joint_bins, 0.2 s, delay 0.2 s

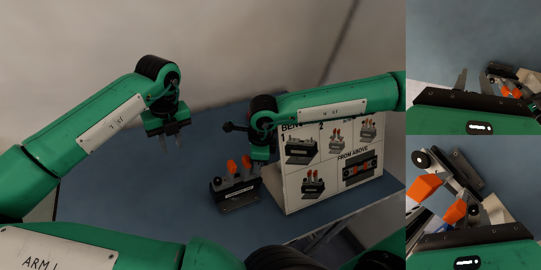R joints 100 -19 -108 76 -75 76 2, 459 238 123, 0 -7 -100, 100 -2 0, 25. L joints 118 91 -108 121 -84 99 -115, 408 484 232, -2 -2 -100, 56 -83 0, 30. Torso joints 674. Base. Camera 40 334 648, 71 12 -70, 15 -99 -2

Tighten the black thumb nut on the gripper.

128 128 129 129 125 128 114 92 128 128 128 128 128 128 128 70 128 128 128 128
